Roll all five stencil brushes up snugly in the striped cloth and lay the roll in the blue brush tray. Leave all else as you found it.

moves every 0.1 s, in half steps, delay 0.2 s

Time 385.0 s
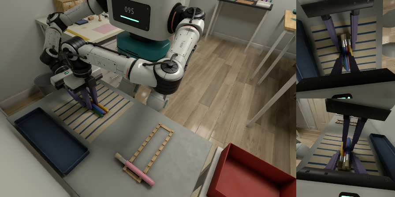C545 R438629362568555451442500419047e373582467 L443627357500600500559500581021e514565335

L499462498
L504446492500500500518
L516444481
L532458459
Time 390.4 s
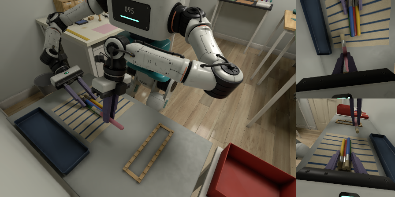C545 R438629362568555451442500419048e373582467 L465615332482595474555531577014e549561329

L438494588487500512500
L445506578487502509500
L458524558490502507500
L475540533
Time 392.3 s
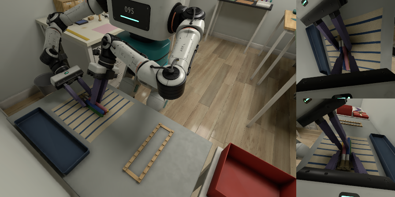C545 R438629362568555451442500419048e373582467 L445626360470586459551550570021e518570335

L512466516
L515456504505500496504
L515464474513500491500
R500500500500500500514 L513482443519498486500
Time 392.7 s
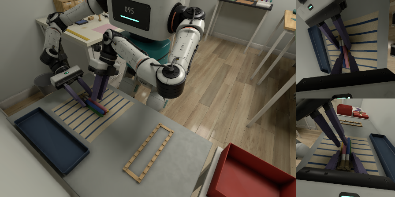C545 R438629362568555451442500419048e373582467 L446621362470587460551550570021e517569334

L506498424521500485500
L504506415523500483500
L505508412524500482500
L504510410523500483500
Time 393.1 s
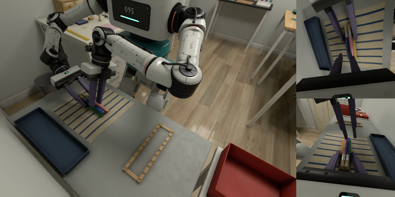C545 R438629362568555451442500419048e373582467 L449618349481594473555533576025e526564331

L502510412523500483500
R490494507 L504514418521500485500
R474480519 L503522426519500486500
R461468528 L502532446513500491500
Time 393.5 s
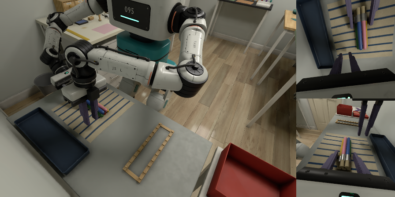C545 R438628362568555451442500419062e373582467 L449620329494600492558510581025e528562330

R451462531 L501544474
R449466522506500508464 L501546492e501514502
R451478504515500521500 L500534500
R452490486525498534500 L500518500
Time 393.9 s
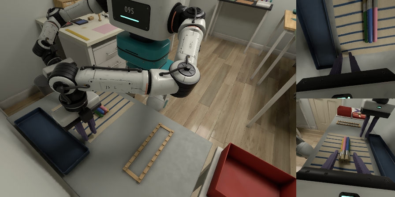C545 R429621368567556451441500419062e371577474 L450628320500600501559499581025e524564331

R454498474531498542500 L500508500500500500500
R453504467533500545500
R454506464533502548500
R454504464533502548500
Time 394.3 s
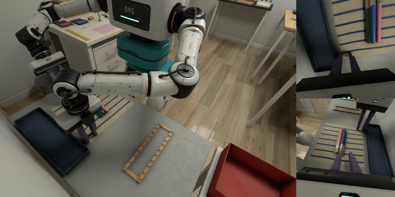C545 R418619365550579465442501418026e369568465 L450631320500600500559500581025e524565331

R454502464533500548500
R456508468530500545500
R463516470528500541500
R473528477521500532500
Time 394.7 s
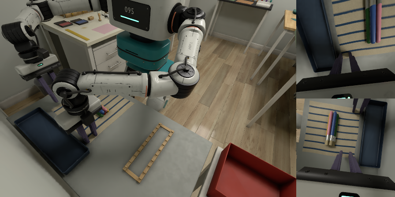C545 R408620357518598488442501419026e374558441 L450631320500600500559500581025e524565332

R486542488
R495546496
R500536500
R503520500
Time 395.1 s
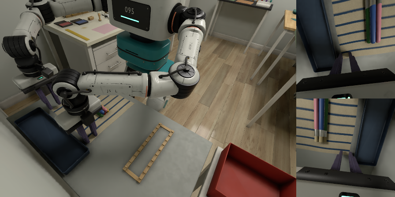C545 R403627353500600501441501419026e383555426 L450631320500600500559500581025e524565332

R500508500
hold
hold
hold
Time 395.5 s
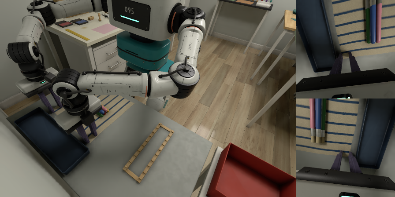C545 R403631353500600500442500419026e383558426 L450631320500600500559500581025e524565331

R500502500
R500504500 L500504500
R501508502500500500496 L501506502500500500495
R502510503 L502506503
R505510506502500499490 L504506505500500500490
R506510508502500499490 L505506506500500500490
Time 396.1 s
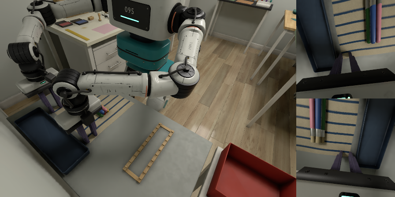C545 R403631353500600500442500419025e383558426 L450631320500600500559500581025e524565332

R505510506501500502497 L506508505500500500495
R505510506 L506508505
R506510508502500499493 L506508505502500499494
R507510512502500499493 L507510510502500499494
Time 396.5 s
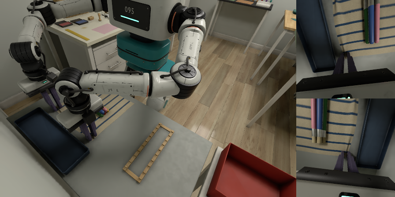C545 R404631354500600500442499419013e383558426 L450631321499600499559501581012e525566331

R506510511 L506510508500500500495
R504510509 L508508507
hold
hold
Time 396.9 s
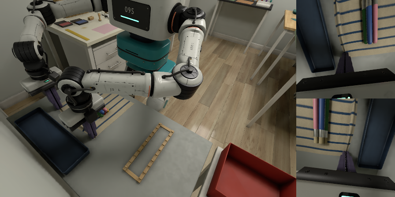C545 R405631356500600500442499419003e382558427 L451631322499600499559501581002e527566331

R502510503
hold
hold
R504492505500500500500 L504492505499498498500
R506472508497500502500 L505472506497498500500
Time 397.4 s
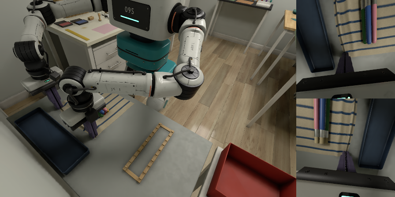C545 R405631356500600500441499419003e382558428 L452631323499600499559501581002e527566331

R506454511495500504495 L507456510495500504500
R511452514494500505500 L512452516494500505500
R514456519494500505500 L515456521494500505500
R516458525494500505500 L518460524494500505500
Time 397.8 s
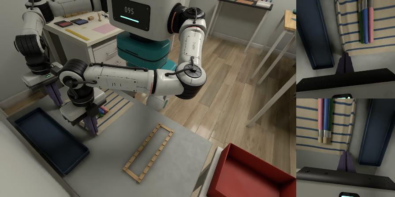C545 R406626358498600498442497419002e380555430 L453626324498600497558503581002e529564330

R523464531494500505500 L521466529494500505500
R526472535494500505500 L525472534494500505500
R527480537494500505500 L528480539494500505500
R530486540494500505500 L528488541494500505500
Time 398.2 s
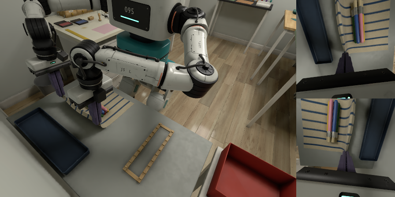C545 R410617363494599492442490419002e377551434 L457617330494599491558511581002e535561329

R529496543494500505500 L528498541494500505500
R528506541492500506500 L528506541494500505500e524496499
R528516539492500506500 L527514540492500503500e522500499
R527524537492500506500 L527522537491500504500e521516502
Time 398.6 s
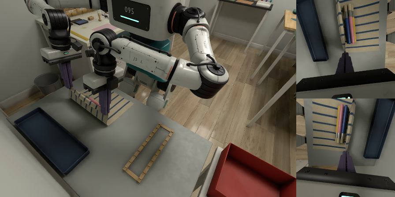C545 R416613372489598486442482420002e374549439 L463614339489598485557518580002e542561328

R523534531490500507500 L523536531490500507500e521522505
R518540524489500508500 L517542523489500508500
R511540514490500507500 L511538514490500507500
R505536506494498505500 L506534508494500505500
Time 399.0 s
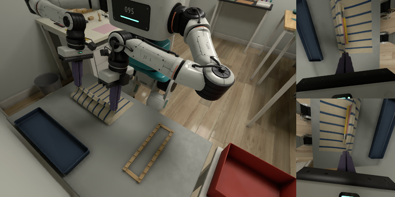C545 R422618380484596478444473422002e373552441 L469619347485596478556527578002e547563329

R504530505 L502530503497500502500
R502524503498500501500 L502524503
R501514502 L501512502
L500504500
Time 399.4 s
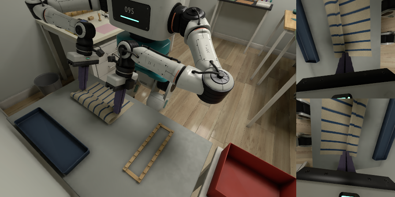C545 R424626383481594473445467423002e374556441 L471627349481594473555533577002e549568330

hold
hold
hold
hold
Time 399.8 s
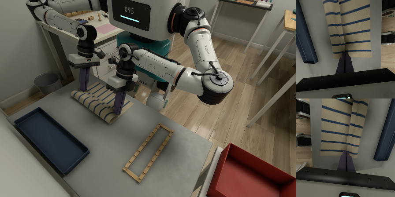C545 R424628383480594473445467423002e374558441 L471628349481594473555533577002e549569330

R500500500500500500516 L500500500500500500516
hold
hold
hold
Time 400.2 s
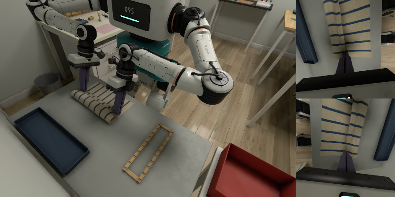C545 R424628383480594473445467423002e374558441 L471628349481594473555533577002e549569330

hold
hold
R501500502502500499504 L501500502502500499504
R506504508508500494500 L506502508508500494500
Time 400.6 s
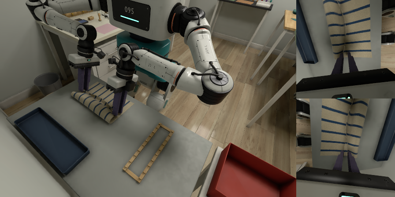C545 R424628383480594473445467423018e374558441 L471628349481594473555533577018e549569330

R511506514516500488500 L509504516516500488500
R514504519519500486500 L513506521519500486500
R517502523519500486504 L517504523519500486504
R518498524518500487500 L518498524519500489500
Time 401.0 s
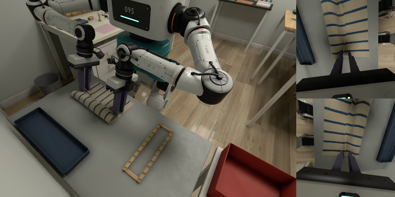C545 R425629384485597479444474421022e374558441 L472629351486597479556525579022e548568330

R517494527516500488500 L517492527517500490500
R520488530516500488500 L523486531516500488500
R522484533516500488500 L524484537514500489500
R525494534510500493500 L524494537510500493500
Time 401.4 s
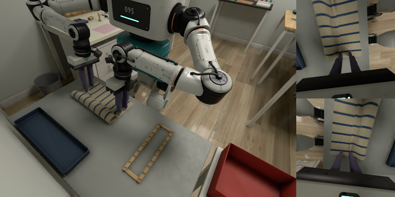C545 R429628390495600493442491419026e374558442 L476629356495600493558509581026e548568330

R524506532e500500500 L525508534
R517514523 L518514524
R508514511 L508516511
R504516505 L502516503
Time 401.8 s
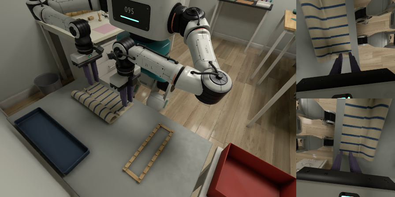C545 R434627397500600500442500419026e373557442 L481627364500600500558499581026e548569330

R501516502 L501514502
R500510500 L500508500
hold
hold
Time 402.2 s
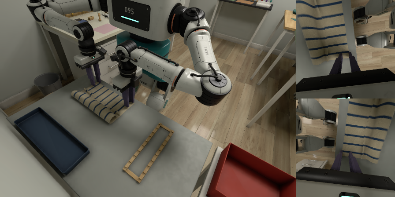C545 R436631399500600500442500419026e374559442 L482631366500600500558499581026e548570331

hold
L500502500
R500504500 L500504500
R499506498500500500496 L499506498500500500496
R498506497 L498506497
R495508494500500500490 L496506495500500500490
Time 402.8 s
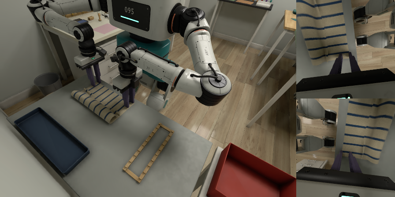C545 R435631399500600500442500419026e374560442 L482631366500600500558500581025e549571331

R495508494500500500490 L495506494500500500490
R496506495502500499497 L495506494502500499492
R495506494 L495506494
R494506492500500500494 L496506491500500500494
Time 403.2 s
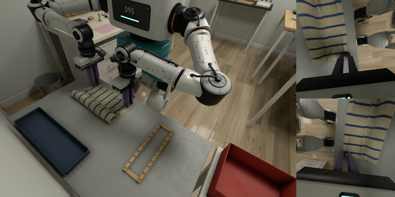C545 R435631398500600500442500419016e374560442 L482631365500600500558500581015e548571331

R493506490500500500494 L494506489500500500494
R493506490500500500495 L496506491
L495506494
R498506497 L496506495
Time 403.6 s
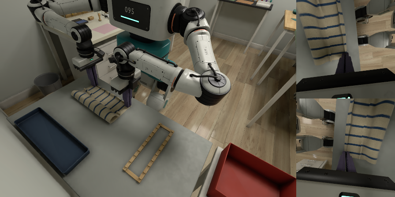C545 R434631397501600500442500419004e374560442 L481631364501600500558499581002e548570331

hold
hold
hold
R497506500
hold
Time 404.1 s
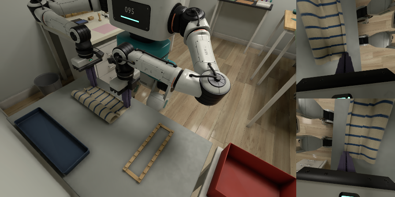C545 R433631396500600500442500419002e374559442 L480631363501600500558499581002e548570330

hold
R498494497503500500500 L498494497502500499500
R496476495504500499500 L496476495503500498500
R494460492506500495500 L493460490506502498500
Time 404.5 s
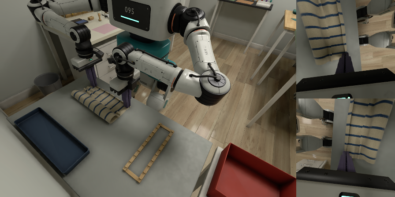C545 R433631396501600500442500419002e374559442 L480631363501600500558499581002e548570330

R491454487508500494500 L489454486508502497500
R486454481508500494500 L483454477508500494500
R482460476508500494500 L481458471508500494500
R477466469506500495500 L479466468508500494500
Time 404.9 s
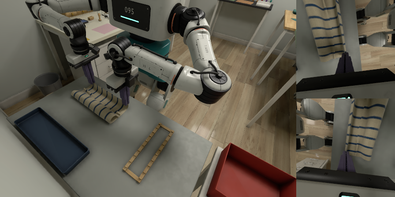C545 R432624394503600504442505419002e374556441 L479624361503600505559495581002e546567330

R476472463508500497500 L474474465508500494500e472468496
R472480461509500496500 L470482460507500492500e474460495
R470490460508500494500 L470490455506500495500
R469500458508500494500 L468500457506500495500
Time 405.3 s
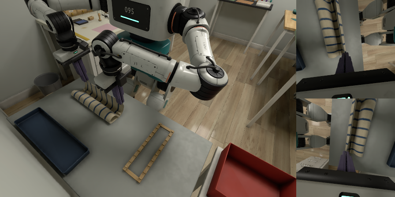C545 R427616387507599511442513419002e375552438 L474616354508599511558486580002e541561329

R471510457508500494500 L469510458508500494500
R473522463510500493500 L473524460510500493500
R476530468511502492500 L478534467511500492500
R482536476512500493500 L482540476511500492500
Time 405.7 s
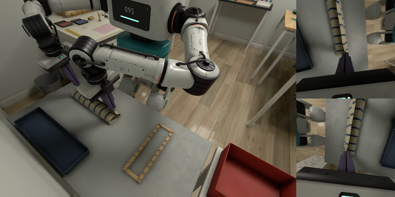C545 R420615378512598518443522421002e378553433 L467615344513598518557478579002e533559329

R489540486511500494500 L489540486510500493500
R494536492506500495500 L495536494506500495500
R496528495 L496530495
R498518497500500500500 L498518497
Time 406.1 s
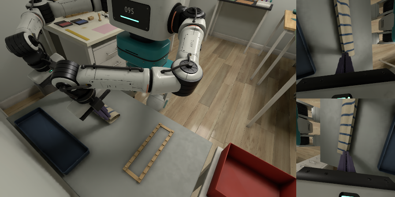C545 R416623372519594527445533423002e383557426 L463623339519594527556467576002e524562331

hold
L502502499
hold
hold
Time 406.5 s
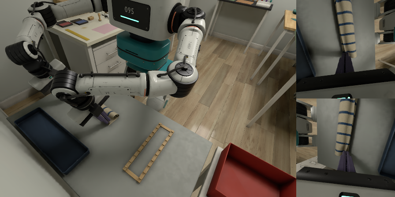C545 R416627372520594528445534424002e384559425 L462627338520594528555466576002e523564332

hold
R498500501500500500516 L500500500500500500516
hold
hold
hold
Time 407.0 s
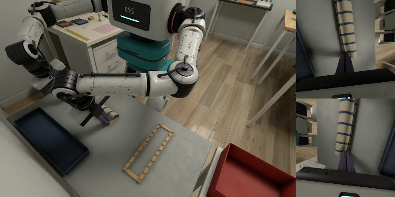C545 R416627372520594528445534424002e384559426 L462628338520594528555466576004e523564332

hold
hold
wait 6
R498502497497500502504 L498502497497500502504
R493508488489500508500 L493508490488500507500
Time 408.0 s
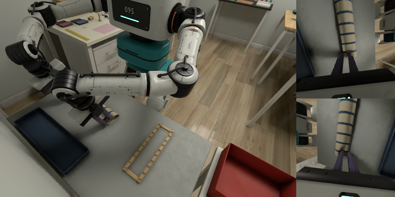C545 R416627372520594528445534424018e384559426 L462628338520594528555466576018e523564332

R487510482482500513500 L487510482479500513500
R483508477479500513500 L483508477479500515500
R485502476479500513500 L483500477481500514500
R488490477482500513500 L483486483482500513500
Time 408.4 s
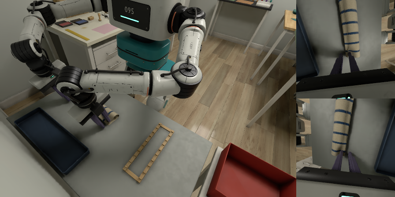C545 R414629369513597519443523421022e382559427 L460629335513598517557478579022e526564331

R493472480484500512500 L483468490484500512500
R502452486484500512500 L488452501486500511500e512470493
R516448501487500509540 L499450516487500509540
R530466527494500505540 L518468539494500505540
